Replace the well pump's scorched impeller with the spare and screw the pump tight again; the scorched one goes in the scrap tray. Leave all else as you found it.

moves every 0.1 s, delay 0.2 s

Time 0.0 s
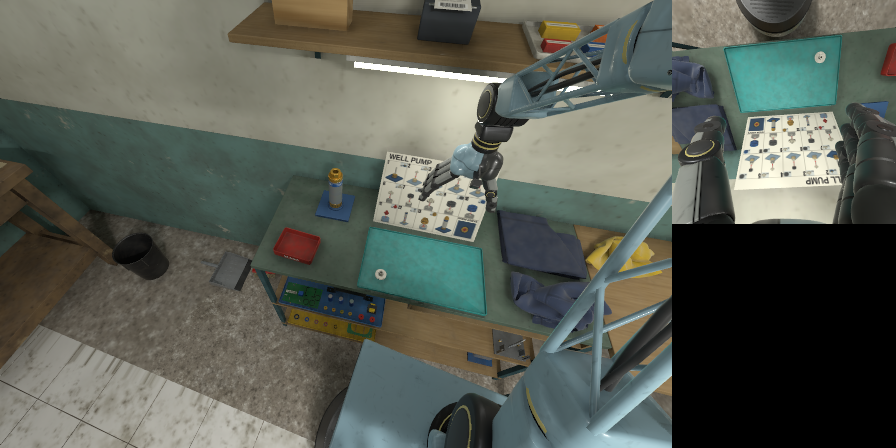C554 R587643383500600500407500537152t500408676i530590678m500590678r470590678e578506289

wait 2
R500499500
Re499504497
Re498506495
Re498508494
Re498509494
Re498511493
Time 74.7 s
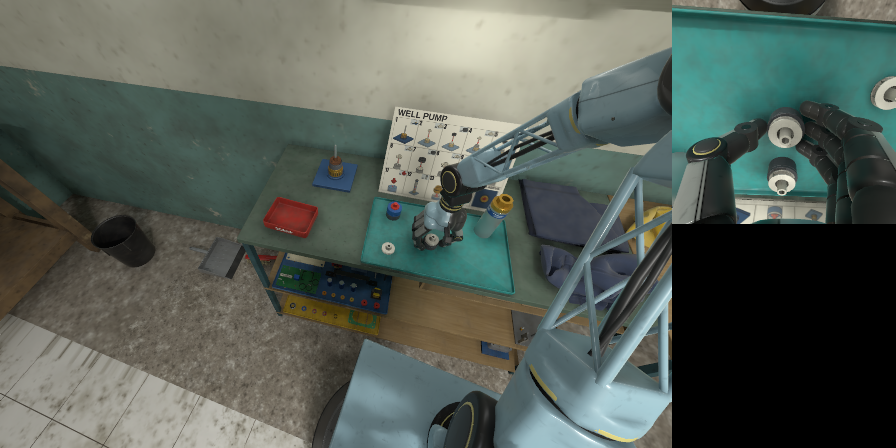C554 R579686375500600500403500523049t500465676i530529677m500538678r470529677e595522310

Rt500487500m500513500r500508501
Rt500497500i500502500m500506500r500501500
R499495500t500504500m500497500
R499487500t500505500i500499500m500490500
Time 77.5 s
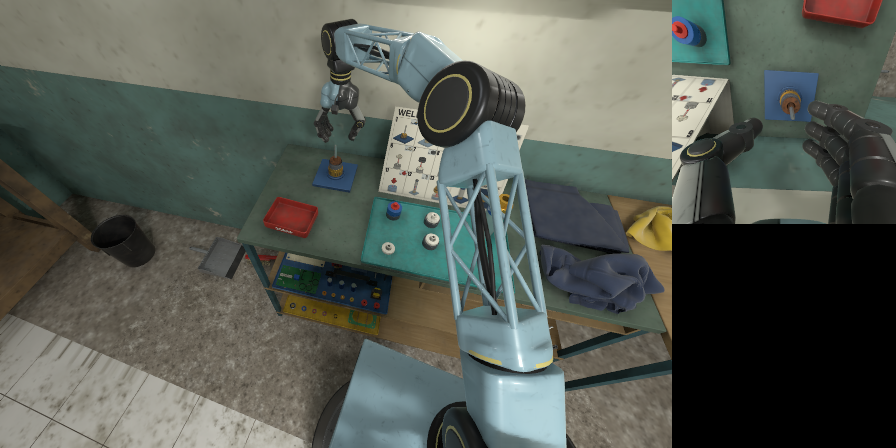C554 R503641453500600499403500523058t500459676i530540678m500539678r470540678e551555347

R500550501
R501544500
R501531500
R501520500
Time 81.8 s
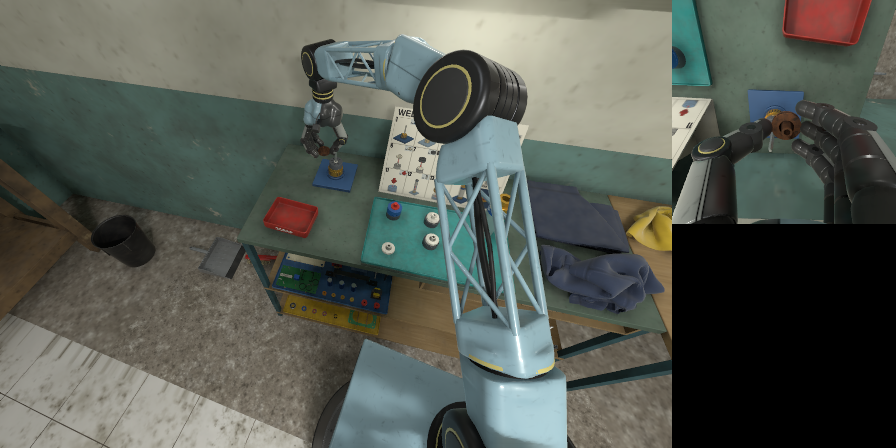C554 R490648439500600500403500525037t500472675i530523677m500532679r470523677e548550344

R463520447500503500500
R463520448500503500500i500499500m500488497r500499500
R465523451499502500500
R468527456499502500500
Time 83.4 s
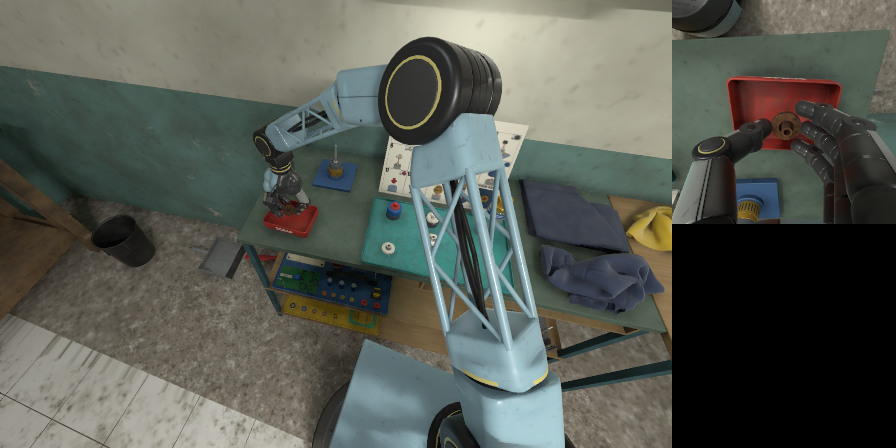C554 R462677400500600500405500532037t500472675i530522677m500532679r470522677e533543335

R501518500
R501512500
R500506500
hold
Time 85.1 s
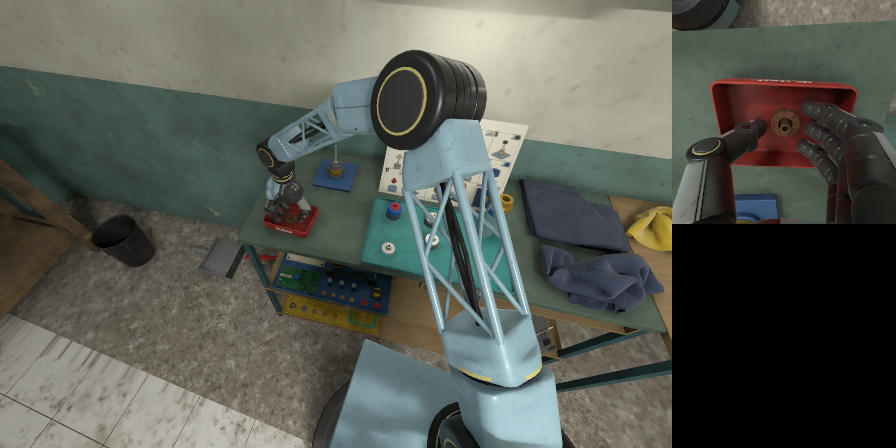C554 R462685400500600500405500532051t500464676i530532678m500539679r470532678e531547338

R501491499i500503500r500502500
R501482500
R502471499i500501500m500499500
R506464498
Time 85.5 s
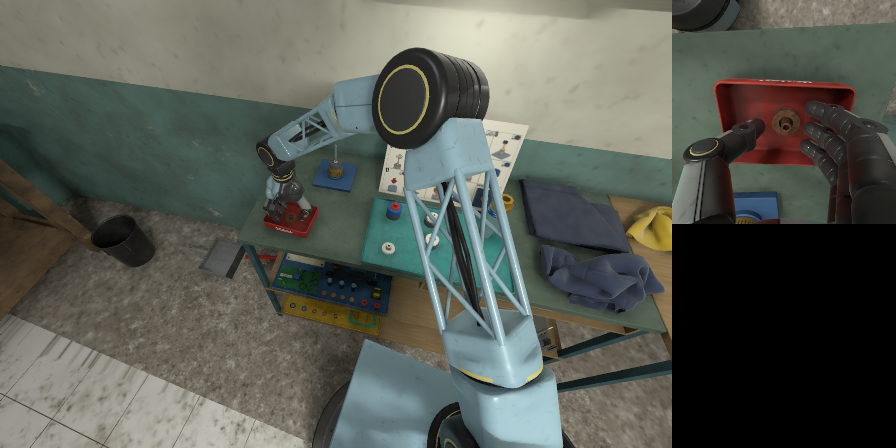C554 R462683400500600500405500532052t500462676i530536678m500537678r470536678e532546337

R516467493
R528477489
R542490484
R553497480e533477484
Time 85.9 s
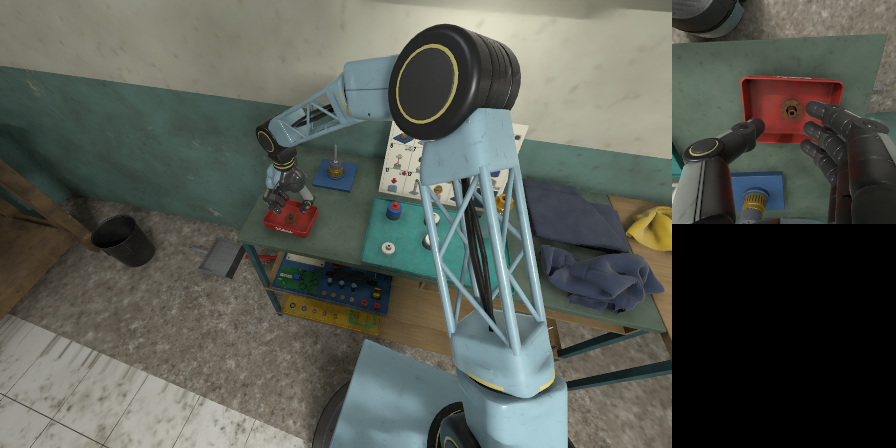C554 R466671398500600501405500532052t500462676i530536678m500537678r470536678e536539332

R560501476e536477482
R562501476
R561500476
R561500476
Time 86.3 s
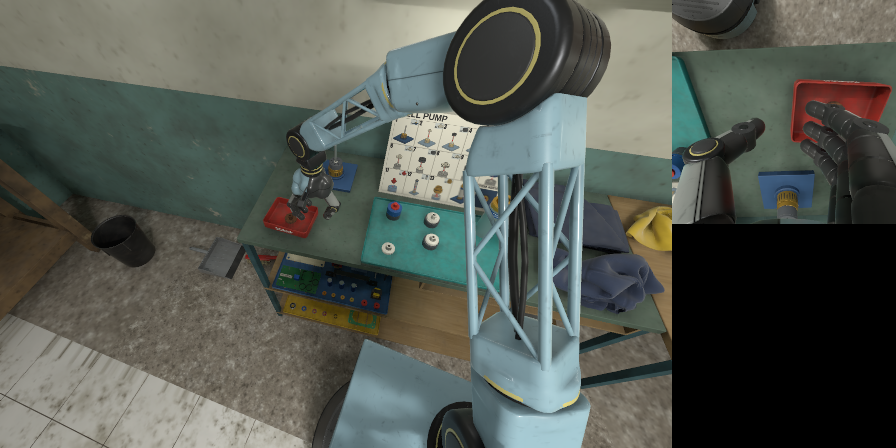C554 R488670390500600501405499532052t500462676i530536678m500537678r470536678e548529325

R562501475
R562501475
R562501476
R560502476
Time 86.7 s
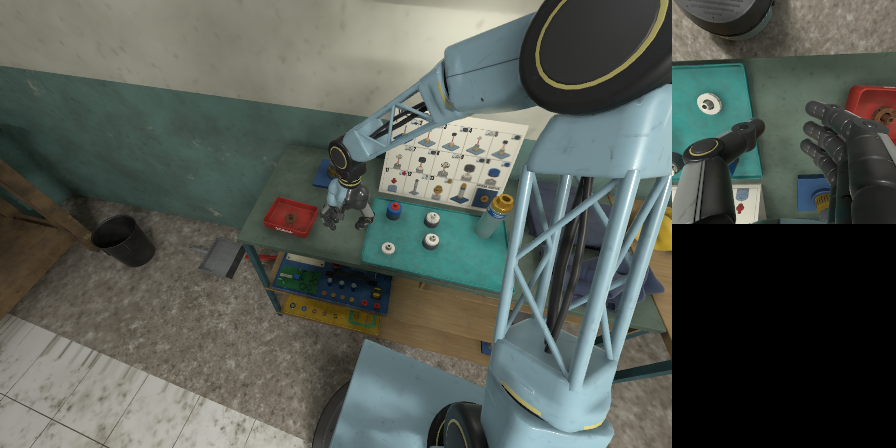C554 R510670382499600501405499532052t500462676i530536678m500537678r470536678e561520315

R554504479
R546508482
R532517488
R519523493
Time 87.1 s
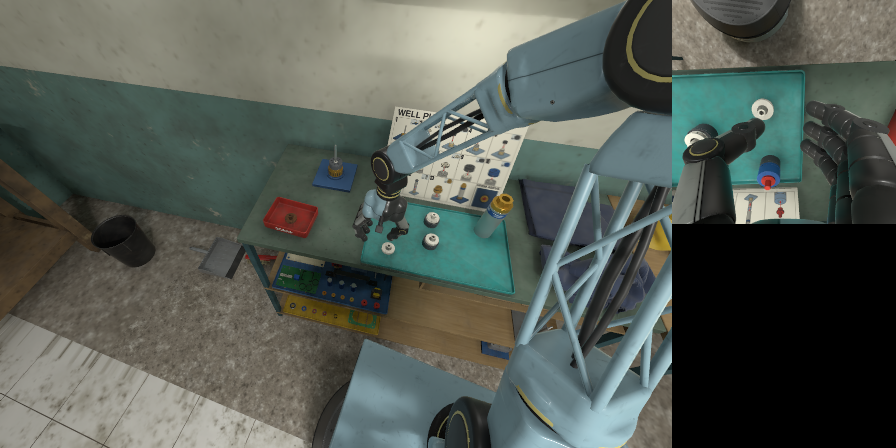C554 R536671372499600501405499532052t500462676i530536678m500537678r470536678e572514306

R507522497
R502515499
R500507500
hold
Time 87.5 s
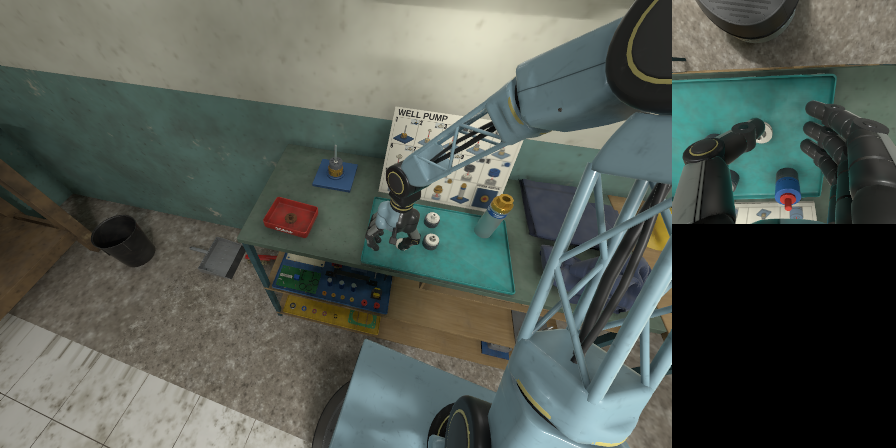C554 R543679368500600500405499532052t500462676i530536678m500537678r470536678e576516308

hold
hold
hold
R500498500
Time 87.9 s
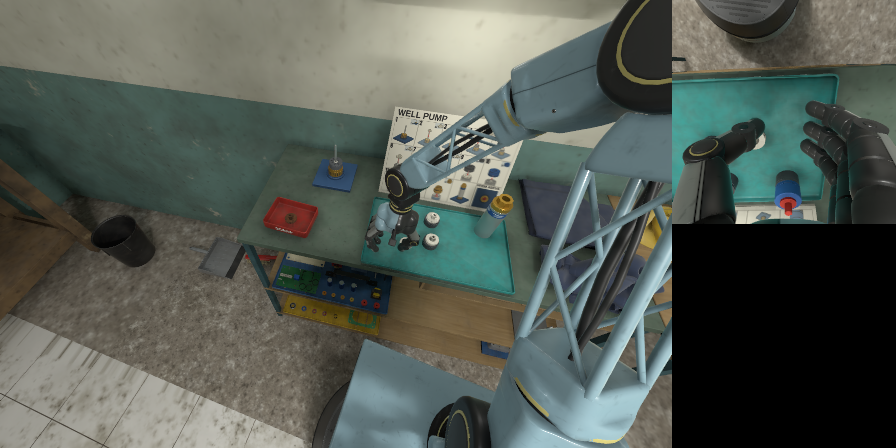C554 R543680369500600500405500532052t500462676i530536678m500537678r470536678e575517309

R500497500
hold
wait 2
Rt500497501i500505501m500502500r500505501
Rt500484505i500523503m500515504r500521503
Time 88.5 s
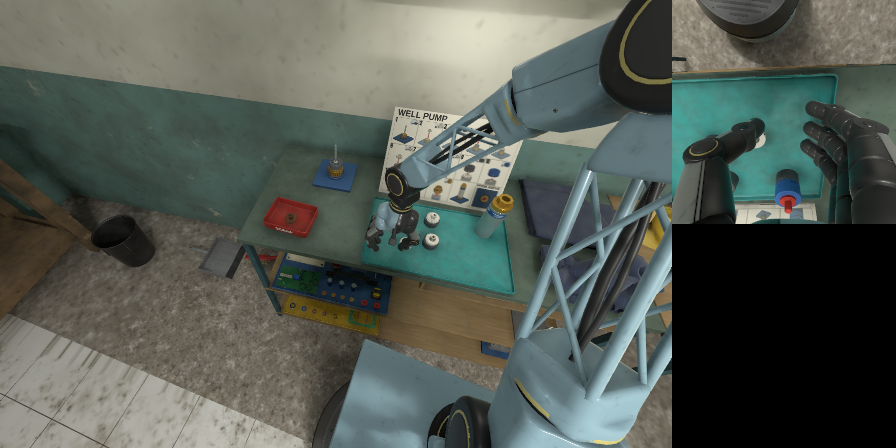C554 R543680369500600500405500532052t500462676i530536678m500537678r470536678e575516309

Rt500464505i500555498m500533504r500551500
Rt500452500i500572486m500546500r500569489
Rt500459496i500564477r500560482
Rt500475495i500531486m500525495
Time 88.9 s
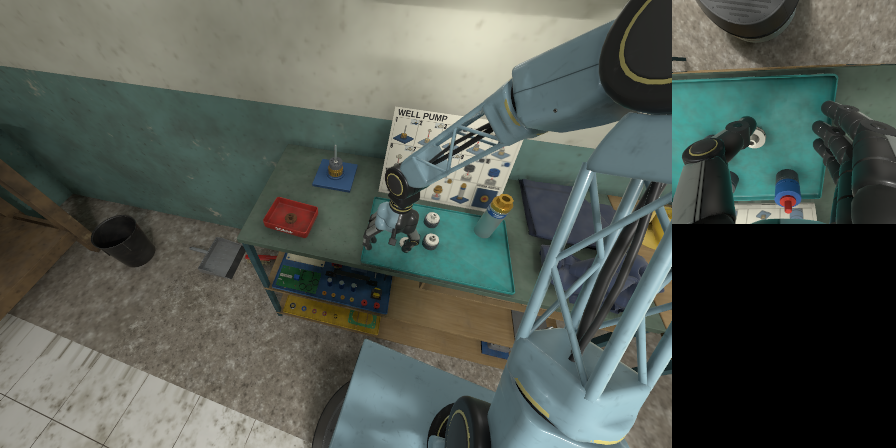C554 R543680369500600500405500532093t500442681i530571681m500558683r470568682e575516309

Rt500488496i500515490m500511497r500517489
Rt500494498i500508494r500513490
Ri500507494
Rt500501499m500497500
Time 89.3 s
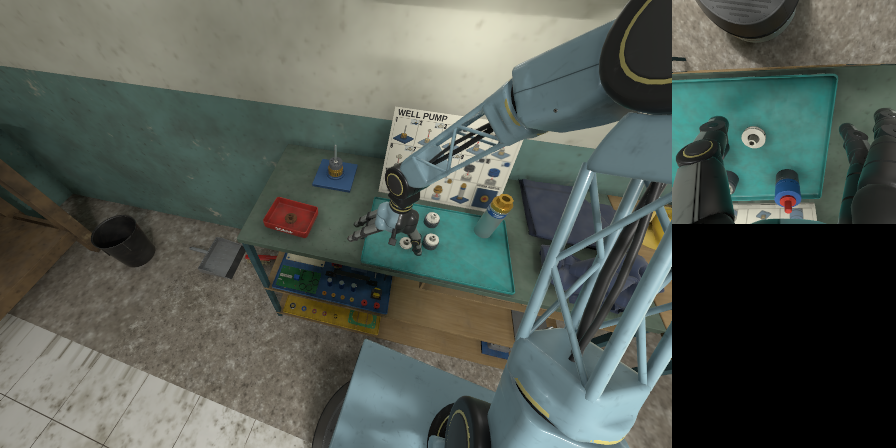C554 R543680369500600500405500532152t500411677i530619662m500589678r470617663e575516309

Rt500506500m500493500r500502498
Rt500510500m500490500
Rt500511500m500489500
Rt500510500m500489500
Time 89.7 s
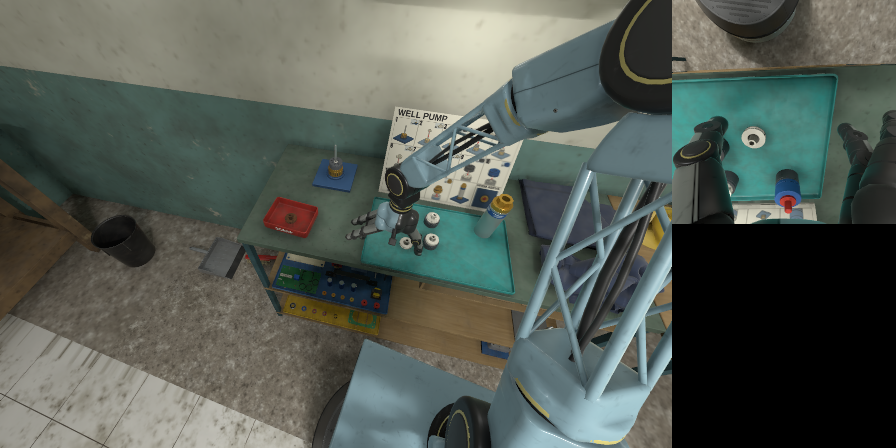C554 R543680369500600500405500532149t500412676i530624657m500585679r470624658e575516309

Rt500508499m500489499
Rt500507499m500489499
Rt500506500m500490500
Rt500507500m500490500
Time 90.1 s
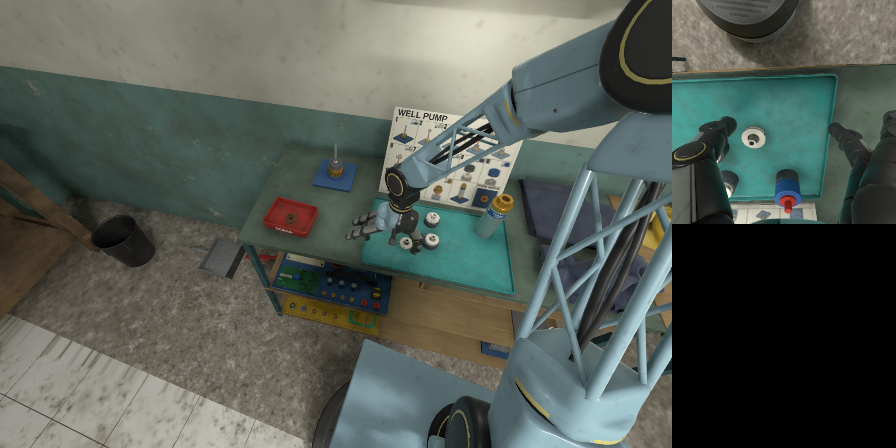C554 R543680369500600500405500532124t500424676i530624657m500571678r470622659e575516309

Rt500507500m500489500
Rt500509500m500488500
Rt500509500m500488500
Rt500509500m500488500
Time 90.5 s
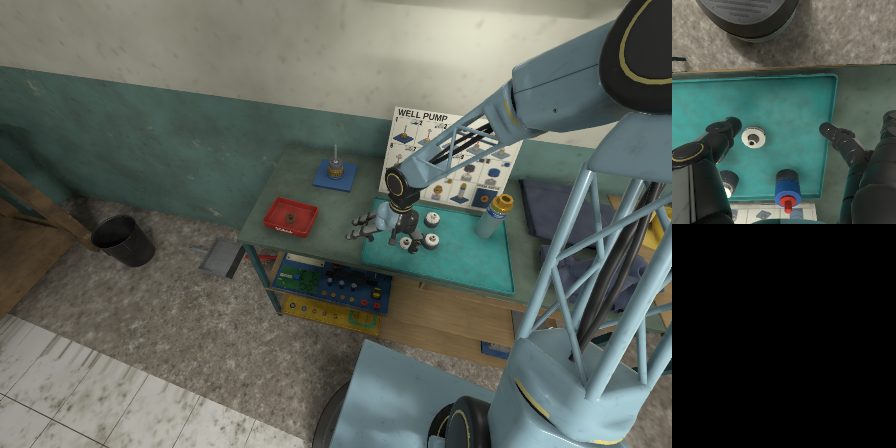C554 R543680369500600500405500532104t500431676i530624657m500558678r470622659e575516309

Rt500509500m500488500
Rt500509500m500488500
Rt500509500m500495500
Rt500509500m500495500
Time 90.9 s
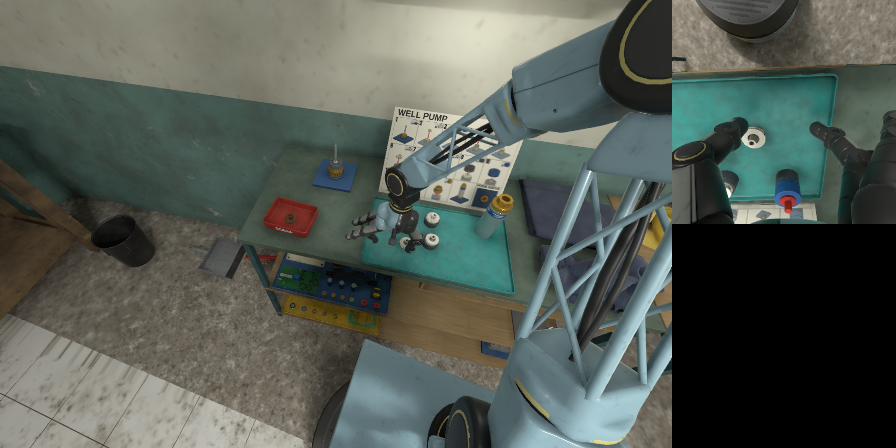C554 R543680369500600500405500532084t500439676i530624657m500546678r470622659e575516309

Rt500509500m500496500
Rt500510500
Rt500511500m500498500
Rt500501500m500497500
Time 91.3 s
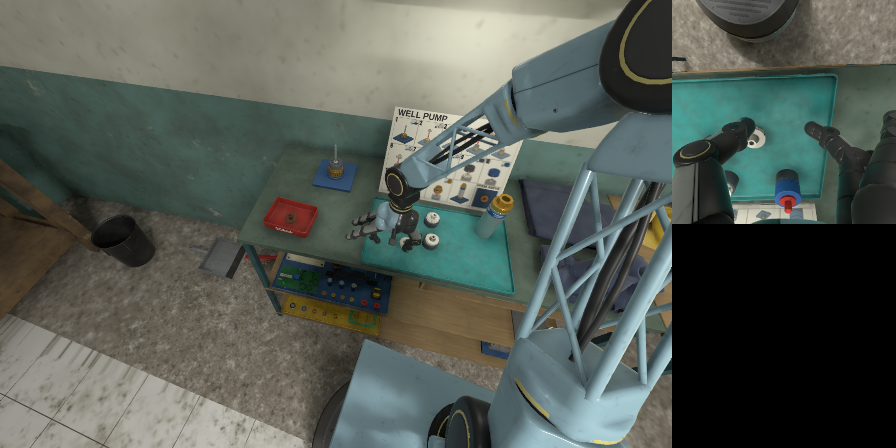C554 R543680369500600500405500532065t500450676i530624657m500538678r470622659e575516309

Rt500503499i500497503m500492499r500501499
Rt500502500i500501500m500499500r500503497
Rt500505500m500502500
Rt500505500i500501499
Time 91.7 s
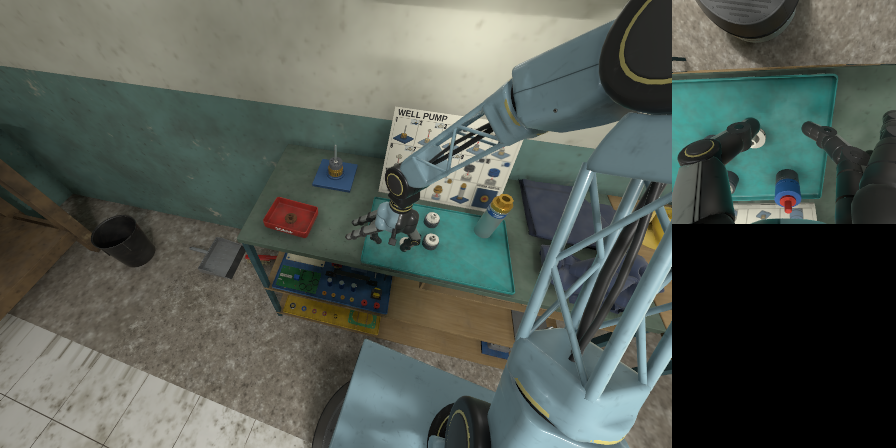C554 R543680369500600500405500532054t500455676i530624658m500533678r470622660e575516309

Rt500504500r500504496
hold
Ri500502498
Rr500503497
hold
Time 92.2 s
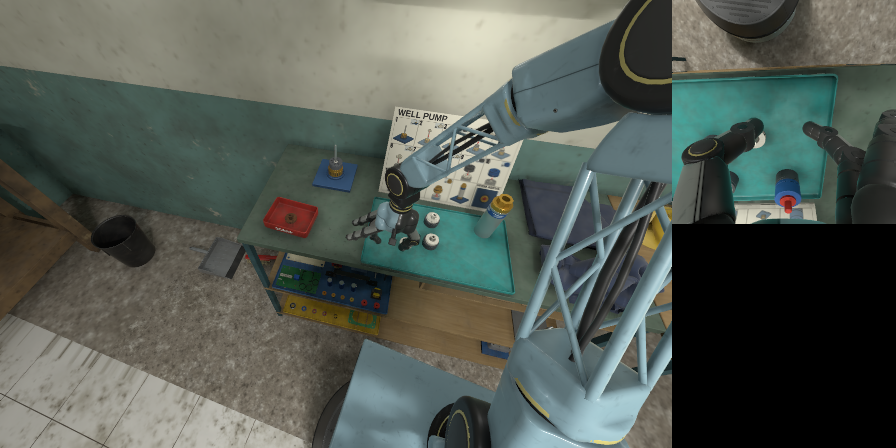C554 R543680369500600500405500532052t500461676i530623659m500536678r470621660e575516309

hold
R506498502500494500500r500503497
R512498504500486500500
R517498506500471500500
R517500507500459500500r500503497
R517501507500453500500
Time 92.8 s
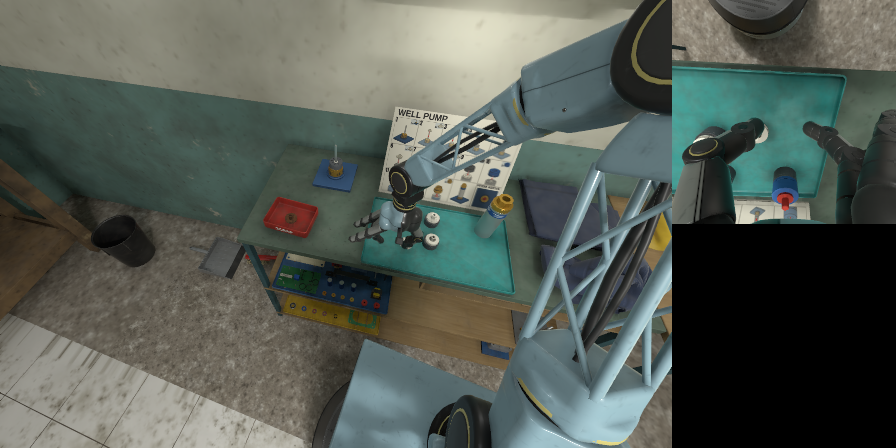C554 R546679370500600500402500519052t500461676i530623659m500536678r470620661e577517309

R517501507500453500500r500503497
R518501507500456500500r500503497
R519501508500460500500r500506494e535513501
R516502506500474500500
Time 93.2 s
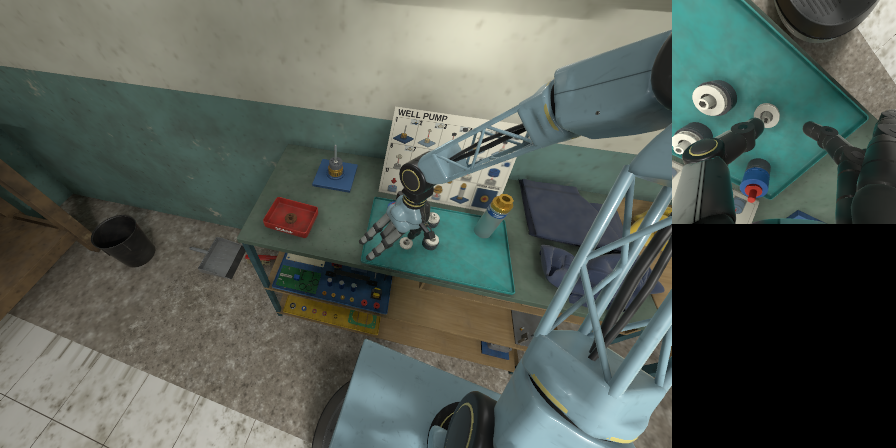C554 R552679372500600500407500463052t500461676i530623659m500536678r470618663e590520310

R511503505500489500500
R505502502
hold
hold
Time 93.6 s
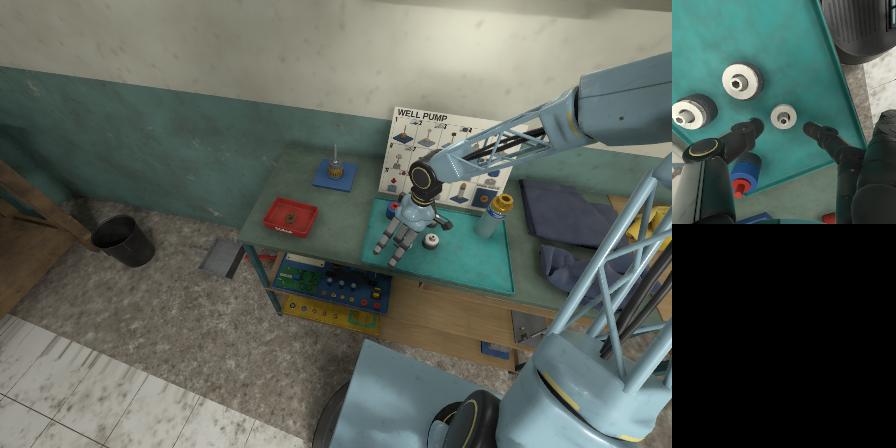C554 R558680375500600500429500430052t500461676i530623659m500536678r470619662e600524310

R500500500
hold
hold
hold
R499505499t500503500i500502498m500497500
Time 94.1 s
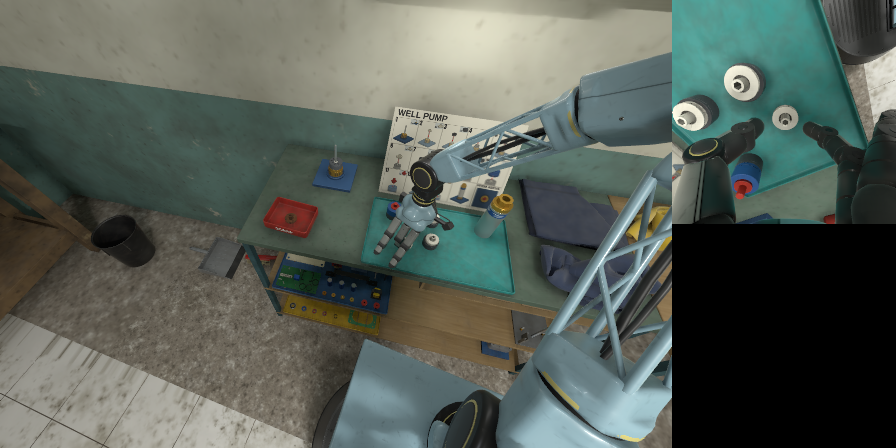C554 R559680375500600500428500430052t500461676i530623659m500536678r470619662e601525310

R499509498t500505500m500495500
R499511498t500505500
R499509499t500505500m500495500
Rt500505500m500495500
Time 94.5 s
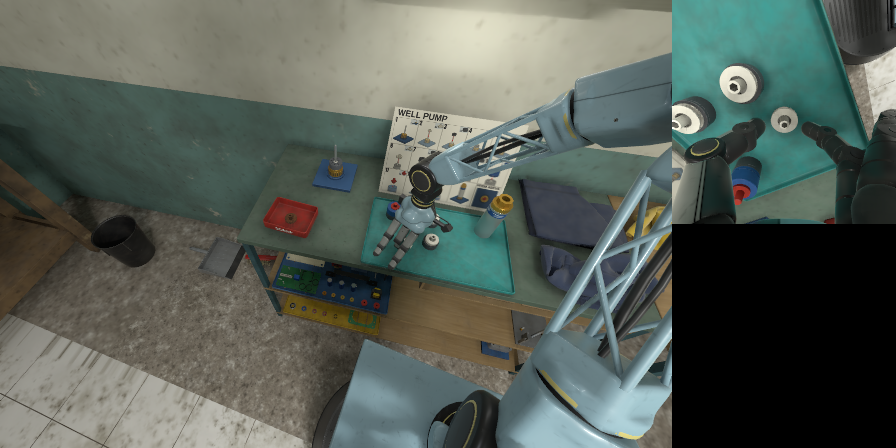C554 R559683375500600500428500430047t500463676i530622659m500533678r470619662e600525311

R500502500t500505500
Rt500505500m500495500
Rt500505500m500496500
Rt500505500m500496500
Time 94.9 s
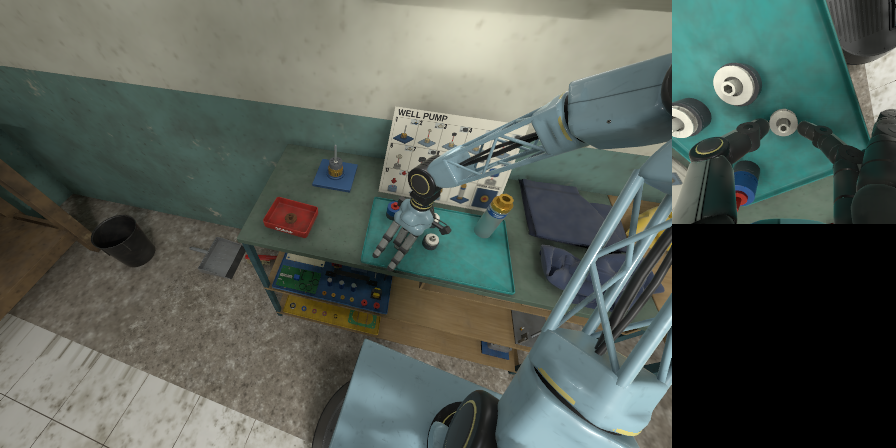C554 R559685375500600500428500430037t500468676i530622660m500529678r470619662e600526313

Rt500505500m500496500
Rt500505500m500495500
Rt500505500
Rt500506500m500495500
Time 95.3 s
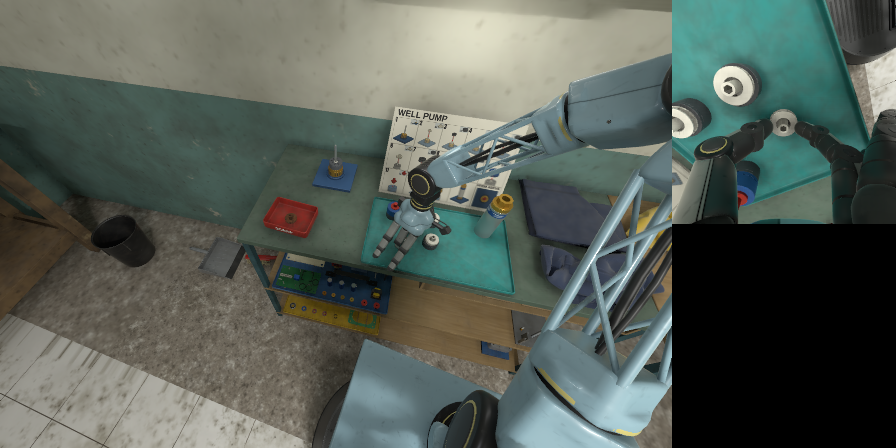C554 R559685375500600500428500430028t500473676i530622660m500525678r470619662e600526313

Rt500506500m500495500
Rt500506500m500494500
Rt500506500m500498500
Rt500501499
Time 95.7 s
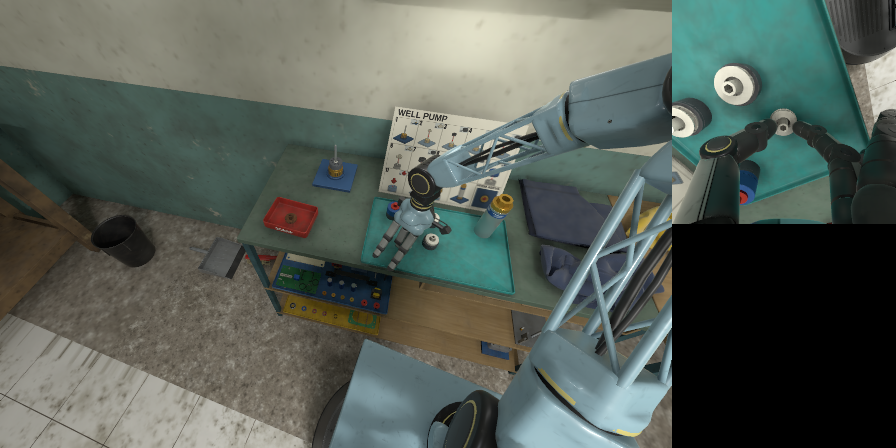C554 R559684375500600500428500430019t500479676i530622660m500521679r470619662e600526313

Rt500504498i500502498m500494497r500505496
Rt500506497i500499501m500489496r500502498
Rt500508497i500494505m500486495r500497503
Ri500492507r500492506
Ri500491507r500492506
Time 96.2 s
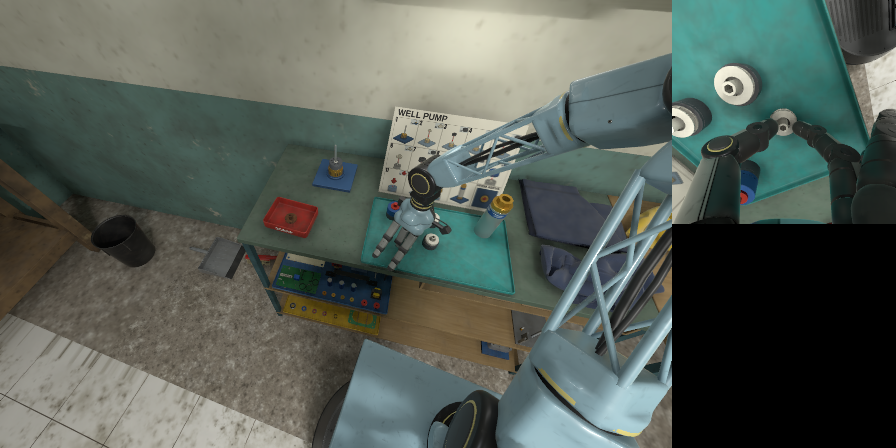C554 R559684375500600500428500430018t500480676i530621661m500521678r470619662e600526313

R500500500i500492506r500494505
R500495500r500493505
R500487500i500497502r500495503
R499474501r500498501
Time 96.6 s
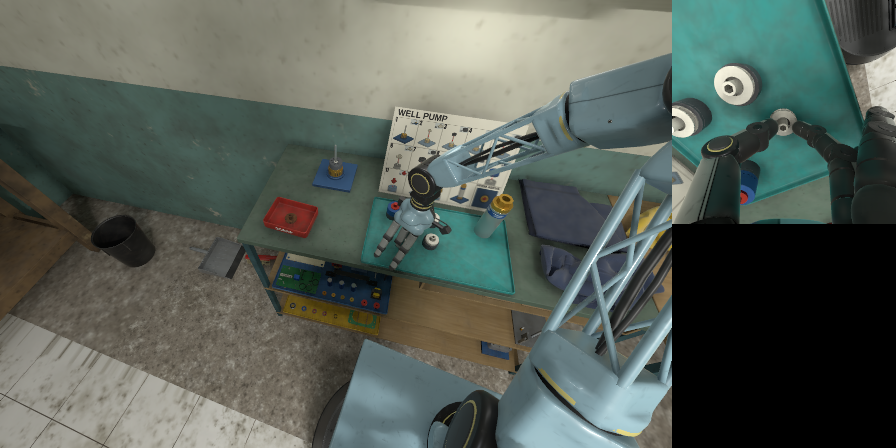C554 R559684375500600500428500430018t500480676i530611669m500521678r470611668e600526313

R496465505500502500500
R490462515500505500500
R481465526500508500500i500499501r500504497
R472472539500514500500
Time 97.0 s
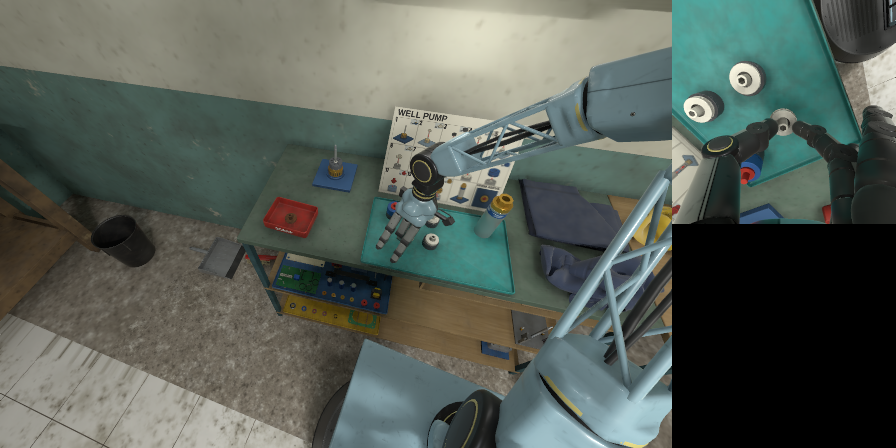C554 R558675375500600500427500431018t500480676i530608670m500521678r470603673e600522307

R465478547500519500500
R463481551499521500500
R463482552500521500500
R463482552501521500500
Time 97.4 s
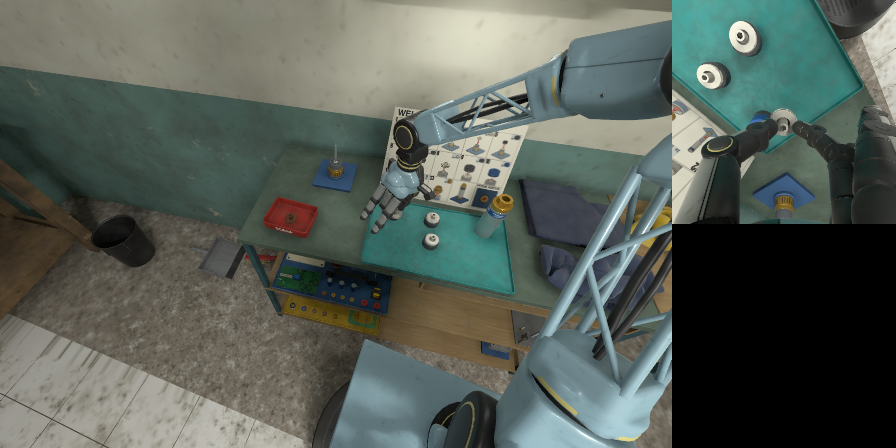C554 R546662392500600500414500449018t500480676i530606671m500521678r470602674e593522310

R463482551501521500500
R463481551501521500500
R463481551501521500500
R463481552501521500500
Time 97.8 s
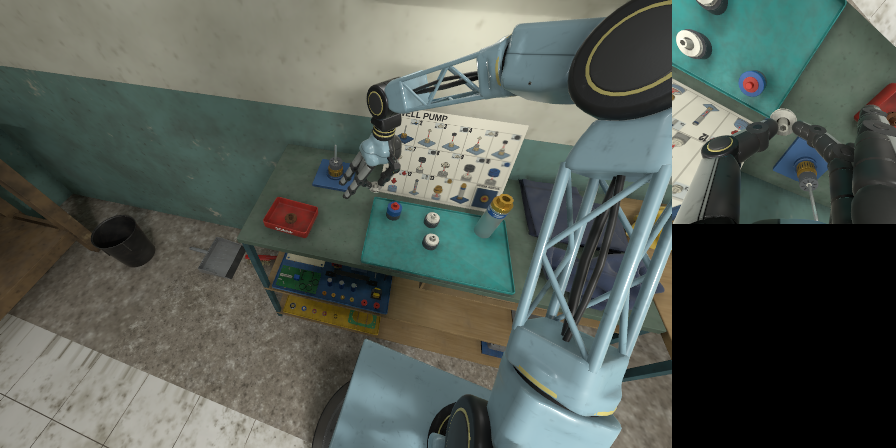C554 R531654413500600500403500477018t500480676i530606672m500521678r470601674e582529323

R463482552501521500500
R464483550501520500500e466532531
R464483548501519500500
R468485545501515500500
